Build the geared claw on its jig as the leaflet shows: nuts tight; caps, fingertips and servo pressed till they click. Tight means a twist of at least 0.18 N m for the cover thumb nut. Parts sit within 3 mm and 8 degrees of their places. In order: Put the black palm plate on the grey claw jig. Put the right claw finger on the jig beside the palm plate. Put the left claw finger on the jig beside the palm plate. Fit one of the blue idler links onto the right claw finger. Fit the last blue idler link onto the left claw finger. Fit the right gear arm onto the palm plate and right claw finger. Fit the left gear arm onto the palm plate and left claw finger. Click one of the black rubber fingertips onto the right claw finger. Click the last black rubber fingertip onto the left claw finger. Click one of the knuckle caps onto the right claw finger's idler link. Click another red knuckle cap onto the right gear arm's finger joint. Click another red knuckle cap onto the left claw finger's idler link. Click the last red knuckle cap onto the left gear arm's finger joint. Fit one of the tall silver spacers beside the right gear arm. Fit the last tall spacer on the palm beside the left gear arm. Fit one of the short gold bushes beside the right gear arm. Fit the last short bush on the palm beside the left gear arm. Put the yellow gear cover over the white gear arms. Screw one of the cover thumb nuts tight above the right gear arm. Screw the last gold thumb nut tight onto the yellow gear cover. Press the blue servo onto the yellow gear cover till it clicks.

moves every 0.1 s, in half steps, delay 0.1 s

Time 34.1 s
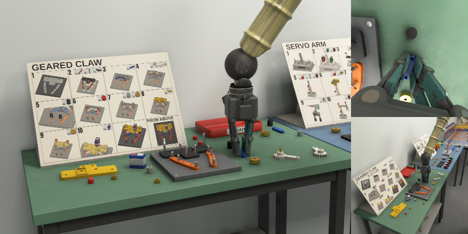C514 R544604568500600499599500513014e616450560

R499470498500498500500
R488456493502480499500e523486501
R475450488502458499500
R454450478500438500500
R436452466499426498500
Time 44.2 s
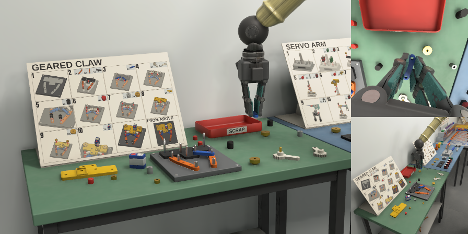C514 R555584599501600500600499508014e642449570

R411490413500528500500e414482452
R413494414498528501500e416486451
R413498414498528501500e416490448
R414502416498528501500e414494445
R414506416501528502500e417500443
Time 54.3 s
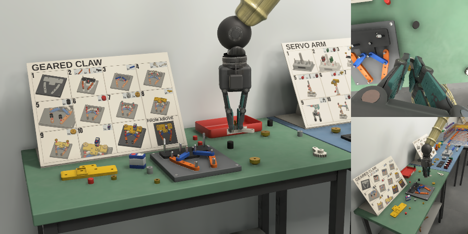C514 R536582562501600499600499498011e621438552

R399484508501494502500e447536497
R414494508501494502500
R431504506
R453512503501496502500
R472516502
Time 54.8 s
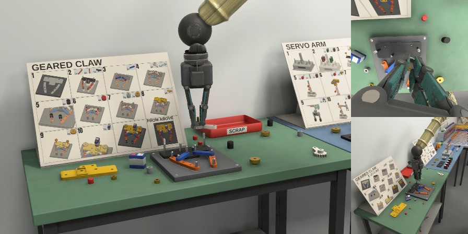C514 R513580564501600500600499503011e607447551

R489526502
R498532501
R500536500
R499532498
R499522498e497516509
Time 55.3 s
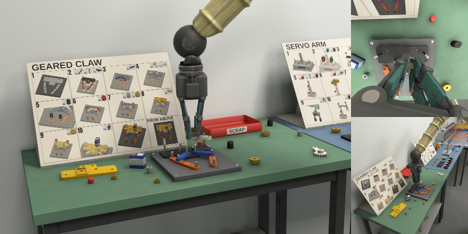C514 R511588564501600500600499504011e602453552

R502510499e501510509
R503504501e501504504
hold
hold
hold
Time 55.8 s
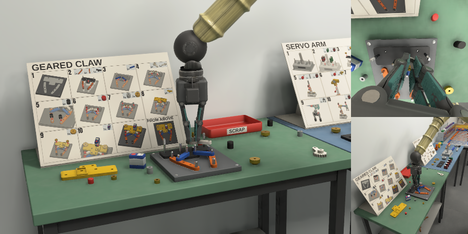C514 R511591564501600500600499504011e601455553

hold
R499502498
R499506498
R500508500
R500508500
R502508499
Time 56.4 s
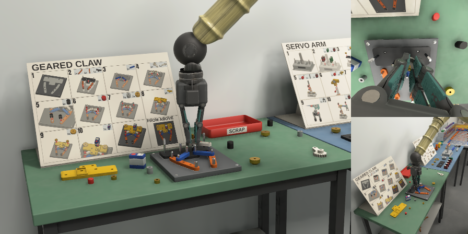C514 R511592564501600500600499504011e601455553

R502508499
R500510500
R500510500
R500512500
R500510500
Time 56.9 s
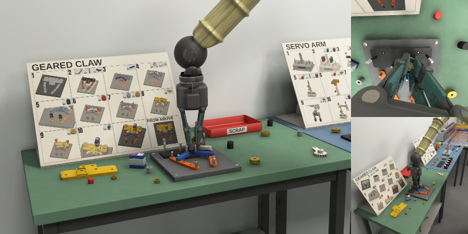C514 R511595564500600500600500504011e600457553

R500510500
R502508499
R502506499
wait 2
R500504500
R500502500500498500510
R500500500500498500509
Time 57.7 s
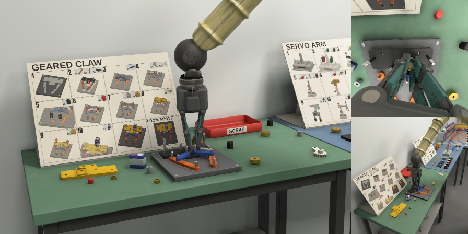C514 R511596564501600500600499504011e599458553

hold
hold
hold
hold
R502480499
R502460499
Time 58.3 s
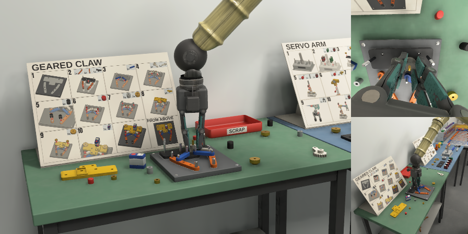C514 R511596564501600500600499505020e600457553

R499444498
R503442498500504500508e525470498
R528454498499520498500e533462495
R557468498499538498500
R584482496500556500500
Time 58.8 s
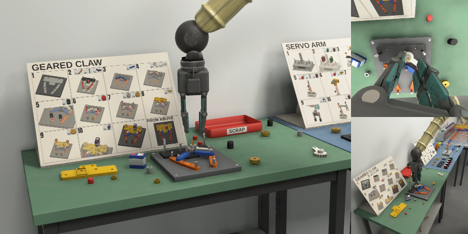C514 R513584564501600500600499498028e605449551

R608492494500568500500
R622500494500576500500e545434467
R628506495499580498500
R629510494499580498500
R628514495499580498500
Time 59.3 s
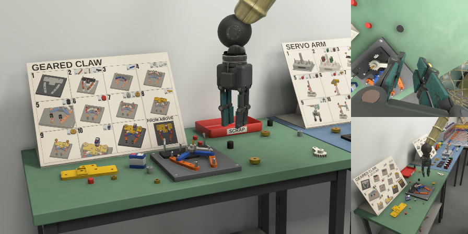C514 R543582563500600500579500438028e617431543

R628518495499580498500e518460463
R626522497501580497500e513468469
R623526496501578497500
R615526494499574498500
R599528496499564498500
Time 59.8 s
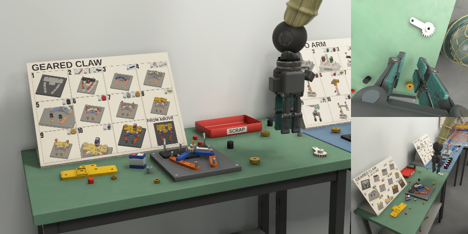C514 R577587561500600500514500401028e622421533

R578528498501552497500e484502491
R552528498501538497500e476508492
R528524498502524499500e476512497
R513516498502512499500e480510499
R504508499e484506498
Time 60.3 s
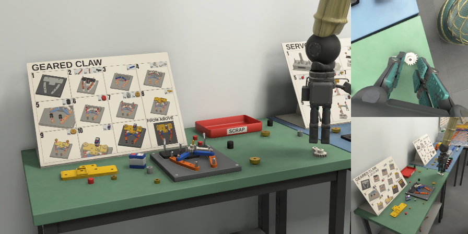C514 R596595560500600500469500405028e619422533

Re492502498
hold
hold
R500500500
hold
R499506498
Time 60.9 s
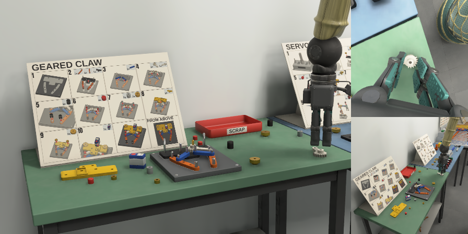C514 R596596560501600500468500405028e618423533

R501514497
R501522497
R499522498
R500516500
R500510500
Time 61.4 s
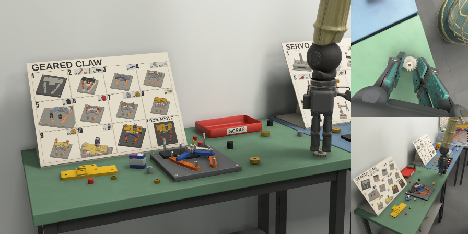C514 R596600560501600500468500405028e615426535

R500506500
hold
hold
R501498497500500500472
hold
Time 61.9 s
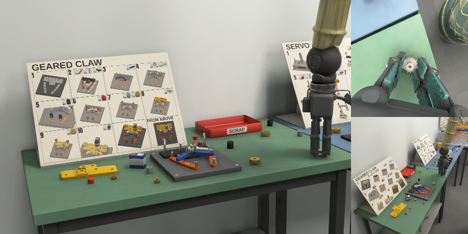C514 R596601560501600500468500405028e614427536

hold
hold
hold
hold
R500484500
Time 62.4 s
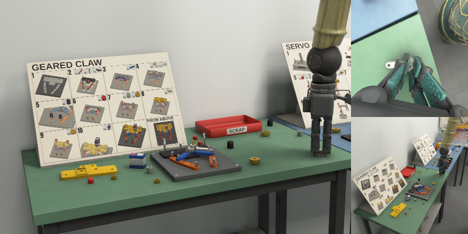C514 R596601560501600500468500405009e614427536

R496470501500496500500
R480458499500476500500
R458454499500454500500
R428454501500434500500
R403458500499422498500
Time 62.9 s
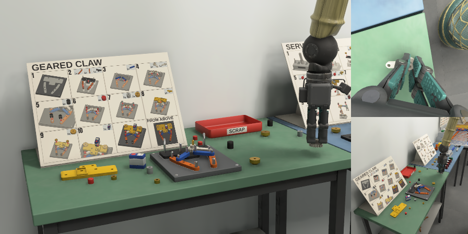C514 R592593560500600500486500401009e618421531

R388462499499414498500e506502508
R381466499498408501500
R377472501499406503500
R377476501499406503500
R375480498498406501500e494544552
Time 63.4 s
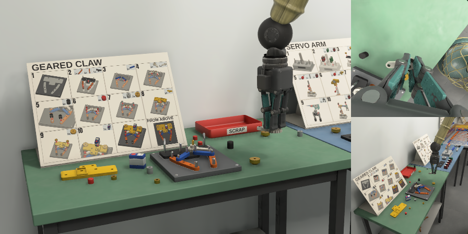C514 R562583560501600500563499423009e618423533

R376484500498406501500e488554557
R377490501499406503500e479562555
R376494500499408503500e470570552
R378498498501410502500e461576546
R384504500501414502500
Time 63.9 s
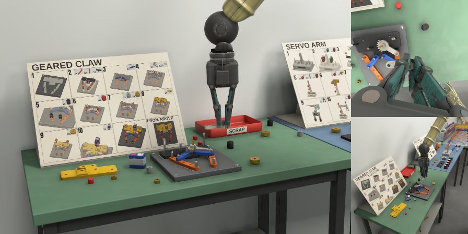C514 R528579561501600499600499502009e613438547

R402514499499426503500
R424520499499440503500
R451522499499456503500
R473524499501470502500
R489528498501486502500e490526510
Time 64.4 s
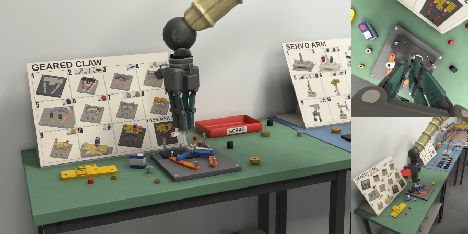C514 R504583561501600499579499561009e602456554

R496530498
R500522500
R502510499500500500500
hold
hold
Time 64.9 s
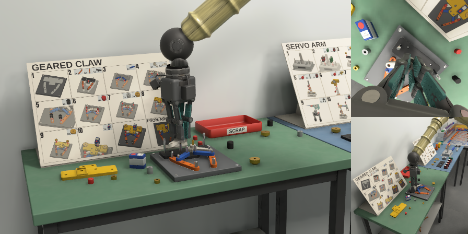C514 R502589561501600500575500566009e599461555

hold
hold
R500502500500498500500
R500506500
R500510500500498500500
R500510500
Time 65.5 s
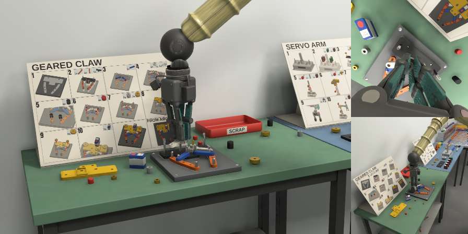C514 R502589561501600500574500567009e599461555

R500510500
R500510500
R499510498
R499510498
R500510500
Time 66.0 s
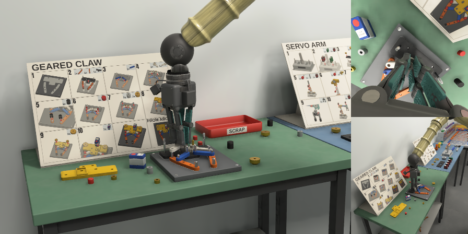C514 R502592561501600500574500568009e598463555

R502512499
R502512499
R500512500
R500510500
R499510498
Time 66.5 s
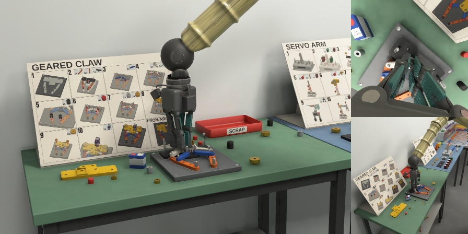C514 R502596561501600500574500568009e597464555

hold
hold
R502504499
R502502499500500500511
hold
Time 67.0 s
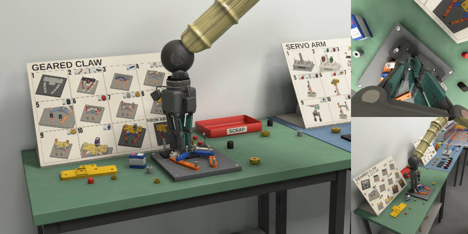C514 R502596561501600500574500567010e597465555

R499500498
hold
hold
hold
R500480500
R500458500e516480502
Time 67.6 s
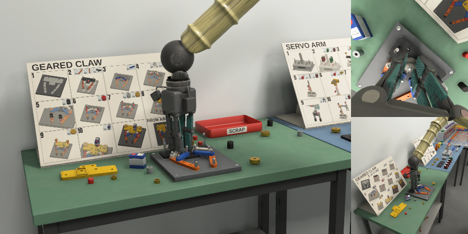C514 R502596561501600500574500568021e597465555

R502442499e520474501
R504442502500500500510
R522452514
R545466530500502500500
R572484548500504500500e564478529
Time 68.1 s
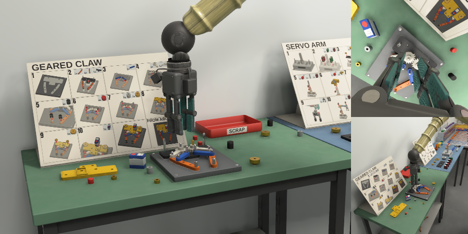C514 R504583562501600500574500568031e603457555

R590498557499506498500e575484539
R598510562499506498500e578490539
R595518561500504500500e572494535
R581526551500504500500e559500530
R564526541e543506524
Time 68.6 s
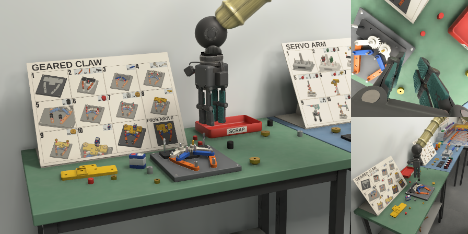C514 R527584577500600500577500564031e622453565

R542526527501502497500
R525526515501502497500
R509534506
R501538502
R499528498
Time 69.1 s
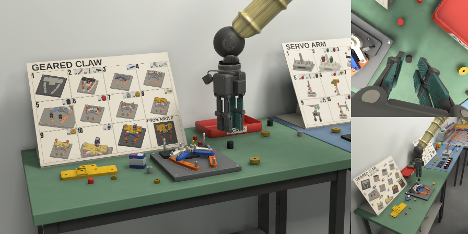C514 R538592584501600499578500563031e627455569

R501514497
hold
hold
hold
hold
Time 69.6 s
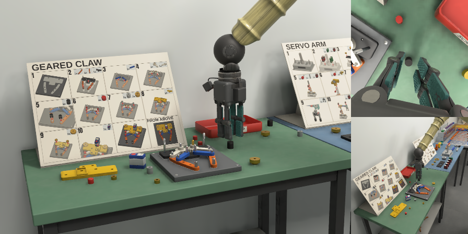C514 R538596584501600500578499563031e626457569

R499508498
R499516496
R499526496e495516506
R499530498
R500524500
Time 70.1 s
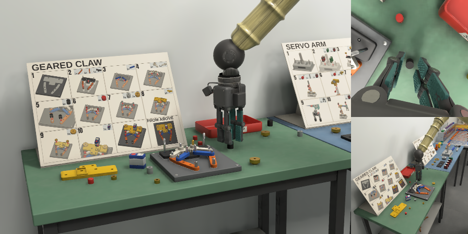C514 R538600583501600500578499563031e624459569

R500512500
hold
hold
R500500500500500500470
hold
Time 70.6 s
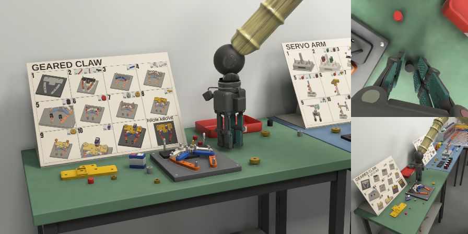C514 R538603583501600500578499563031e623461570

hold
hold
hold
hold
R499484498
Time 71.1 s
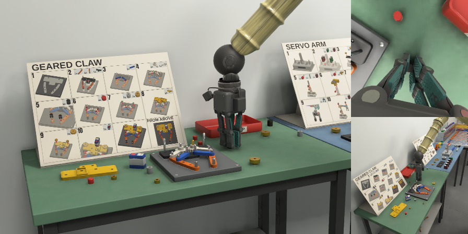C514 R538603583501600500578499563012e623461570

R499468496
R495458482500494500500
R489454462500488500500
R479456434500484500500e496468481
R472460413500482500500e486470476
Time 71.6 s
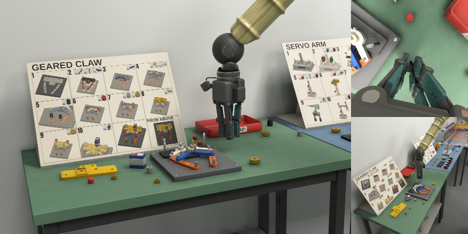C514 R536593578501600500574500567012e625456568

R467468399500478500500e473472468
R465476391500476500500e465474463
R466486390499478498500e458482463
R468496396497480499500e456488464
R472506410498482501500e459498472
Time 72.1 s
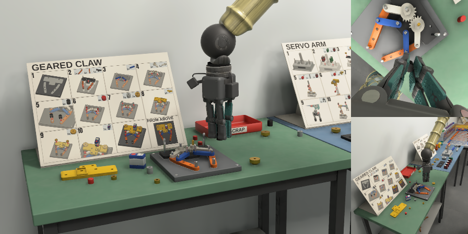C514 R527587549501600500559499581012e616448558

R479514430498486501500
R486520454498490501500
R493522476500492500500
R496516491
R499510498
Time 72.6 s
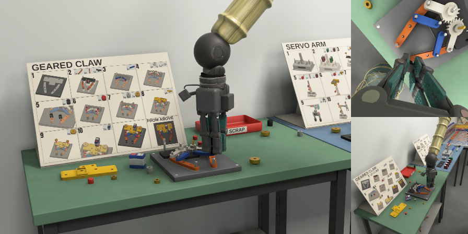C514 R523591536501600500550500587012e607449552

hold
hold
hold
hold
R500502500
R499506498
